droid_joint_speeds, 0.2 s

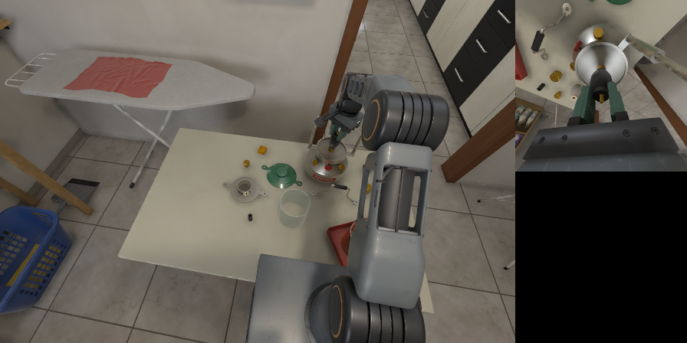R joints 1 48 74 0 58 -137, 621 -12 205, 0 0 -100, 70 72 0, 24. Torso joints 576. Base. Camera 11 177 812, 56 8 -83, 15 -99 0

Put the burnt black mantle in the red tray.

[0.00, 0.00, 0.00, 0.00, 0.00, 0.00, 0.78, 0.000, 0.000, 0.000, 0.00]
